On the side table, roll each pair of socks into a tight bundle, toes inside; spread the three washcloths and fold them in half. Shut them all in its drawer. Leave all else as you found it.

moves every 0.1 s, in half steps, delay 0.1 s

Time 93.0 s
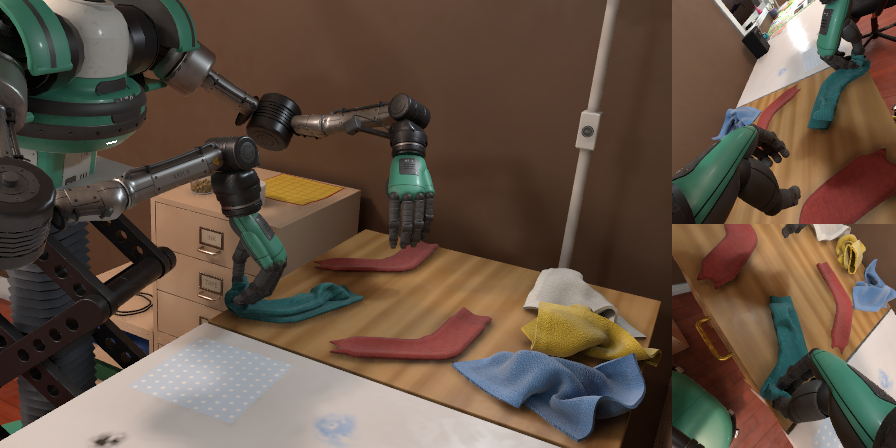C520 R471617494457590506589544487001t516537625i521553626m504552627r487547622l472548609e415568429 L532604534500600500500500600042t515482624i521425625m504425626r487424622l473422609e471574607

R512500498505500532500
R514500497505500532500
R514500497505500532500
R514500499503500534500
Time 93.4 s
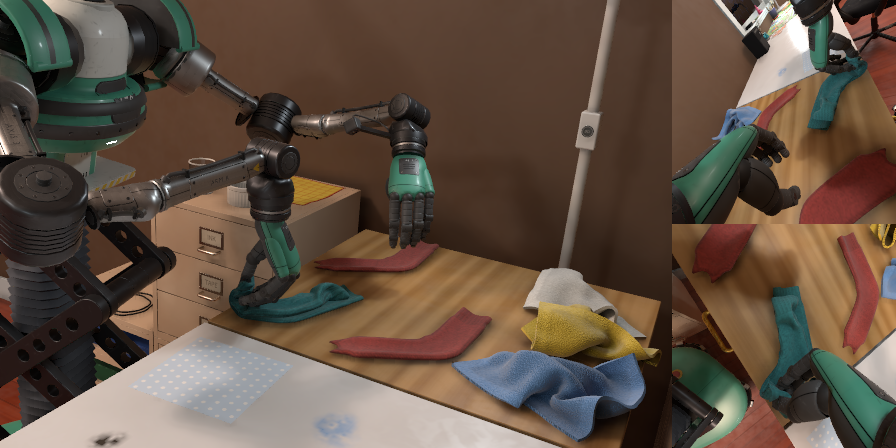C520 R473617493438578509578562489001t516537625i521553626m504552627r487547622l472548609e421568433 L532604534501600500500500600042t515482624i521425625m504425626r487424622l473422609e471573607

R512500500503500534500
R512502498505500532500e537492529
R510502498503500526500e531486520
R504500499501500514500
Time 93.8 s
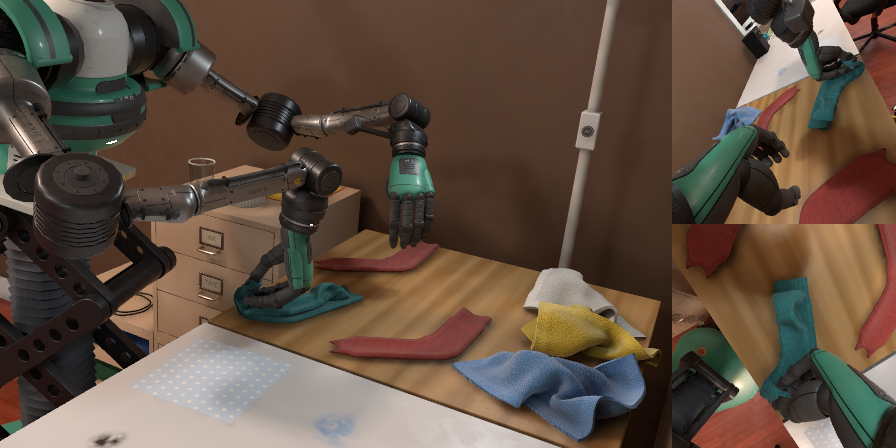C520 R475617493420559511558581492000t516537625i521553626m504552627r487547622l472548609e431567440 L532604534501600500500500600042t515482624i521425625m504425626r487424622l473422609e471573607

hold
R500498500
hold
R500498500500500498500
R500498500499500494500
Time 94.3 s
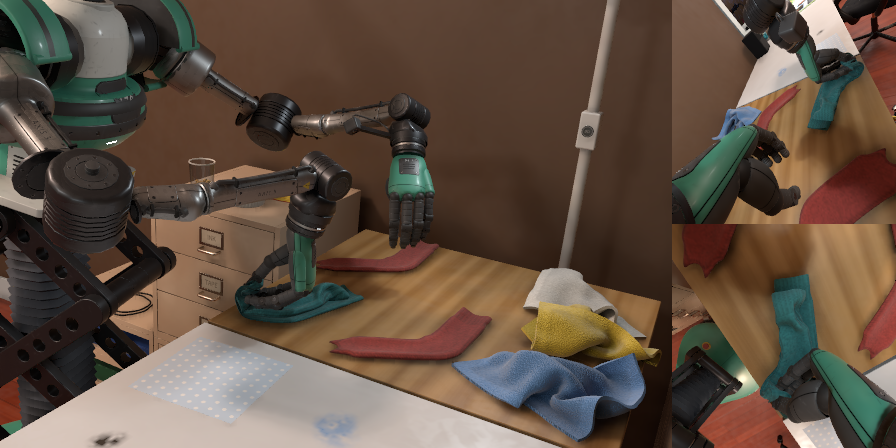C520 R475617493419558511557582492000t516537625i521553626m504552627r487547622l472548609e431567441 L532604534500600500500500600042t515482624i521425625m504425626r487424622l473422609e471574607

R500500500500500490500t501518494l500501500
R498500500500500488500t500513496i499494498m500497498r500503500l500504500
R498498500498500488500t500505498i499500499m500502498r500508500l500506500
R498498500498500490500t499501499i500503500m500504499l500507500
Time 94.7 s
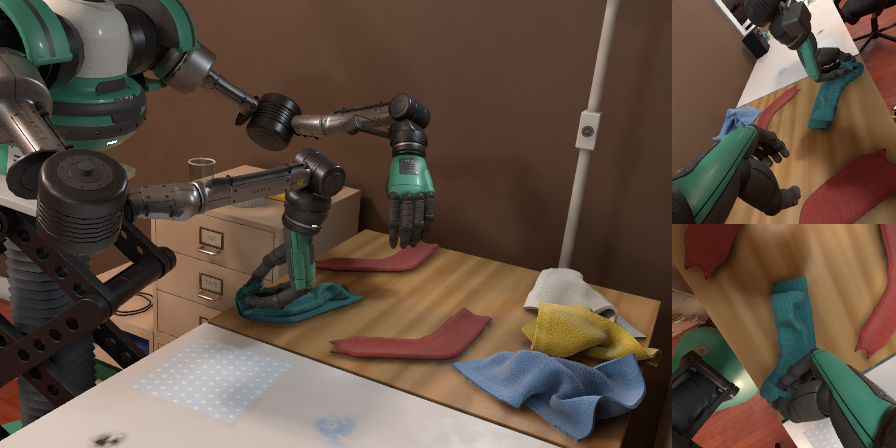C520 R475617493423563511563577491001t516537625i521553626m504552626r487549622l472551609e429567438 L532604534500600500500500600042t515482624i521425625m504425626r487424622l473422609e471574607

R498500500499500486500i500503499m500504499r500507500
R500500500497500478500t499500499i500502499m500503499l500505500
R500498500496500470500t500499499i500502499m500503499r500503500l500505500
R498498500495500468500r500502500
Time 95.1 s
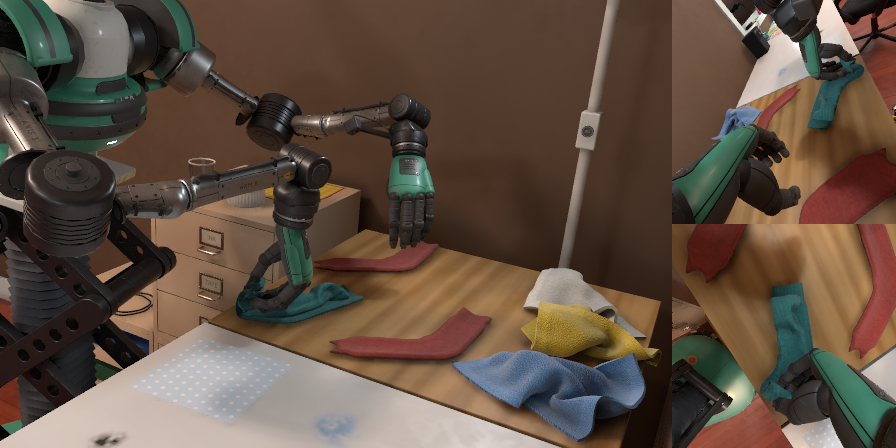C520 R476617493433573509573568490005t515537624i521557625m504557625r487557622l472558609e425567435 L532604534500600500500500600042t515482624i521425625m504425626r487424622l473422609e471574607

R498498500497500468500t500498500i500502500m500501500r500502500
R498498500497500468500i500501500
R498498500495500466500t500498501m500501501r500502500l500502500
R498498500495500466500i500501500
